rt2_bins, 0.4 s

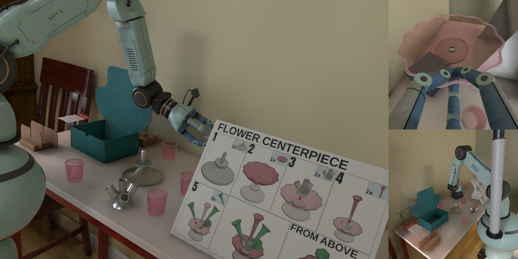R 481 -311 958, 21 -90 -38, -90 -2 -44, 0, tips 0 -5 146, 6 4 146, -10 7 146. Base. Camera -356 -841 1306, 77 55 -31, 61 -79 9

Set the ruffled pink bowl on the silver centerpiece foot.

0 99 198 131 132 130 140 219 128 128 128 128 128 128 128 128 128 128 128 128
